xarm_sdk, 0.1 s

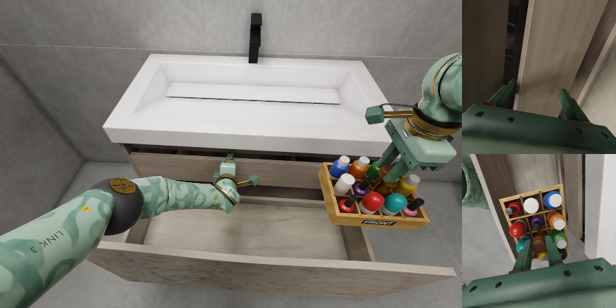R 454 -333 898, -1 -2 -100, 100 -6 -1, 26. L 648 4 639, 84 -7 -53, -53 4 -85, 83. Base. Head 0 50. Camera 185 -1 1273, 64 0 -77, 0 -100 0
right.set_servo_cartesian([453.6, -333.4, 898.4, -179.6, 1.3, 86.5])
right.set_gripper_position(202)
left.set_servo_cartesian([647.5, 3.8, 638.9, -122.1, -0.1, -94.3])
left.set_gripper_position(641)
base.move(0.0, 0.0, 0.0)
head.move(0.1, 50.0)

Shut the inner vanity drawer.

right.set_servo_cartesian([452.9, -332.6, 902.9, -179.8, 1.5, 86.5])
right.set_gripper_position(0)
left.set_servo_cartesian([615.4, 6.2, 634.1, -130.5, -0.2, -94.6])
left.set_gripper_position(616)
head.move(0.0, 50.0)
